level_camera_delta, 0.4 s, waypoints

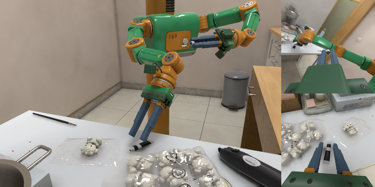R -19 297 463, -47 66 -58, -73 9 68, 30. L 184 111 734, -94 -1 -34, -26 -65 71, 13. Camera 1039, -2 37 93, 100 5 0

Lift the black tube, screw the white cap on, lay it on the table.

R499524499501501500500 L500500500500500500497
